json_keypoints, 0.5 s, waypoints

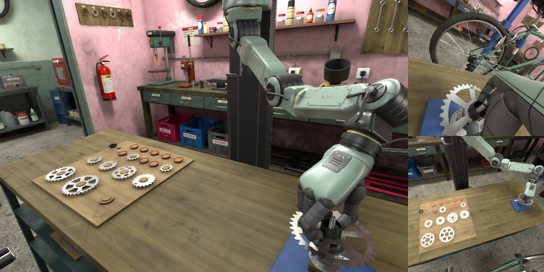R 770 311 112, 2 1 -100, 68 -74 0, 25, tips 22 26 129, 23 87 130, 8 52 83, -13 49 73. Base. Camera 1150 226 450, -86 -36 -37, -36 93 -5
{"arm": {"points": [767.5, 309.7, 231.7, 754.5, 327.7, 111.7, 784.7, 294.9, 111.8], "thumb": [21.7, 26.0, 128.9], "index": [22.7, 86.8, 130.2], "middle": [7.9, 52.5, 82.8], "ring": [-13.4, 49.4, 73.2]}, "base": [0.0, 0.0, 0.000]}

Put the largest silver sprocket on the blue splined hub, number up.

{"arm": {"points": [767.3, 309.1, 232.5, 753.4, 328.3, 112.5, 785.6, 293.4, 112.6], "thumb": [21.8, 23.7, 129.4], "index": [22.6, 89.3, 130.3], "middle": [7.9, 52.5, 82.7], "ring": [-13.4, 49.4, 73.5]}}
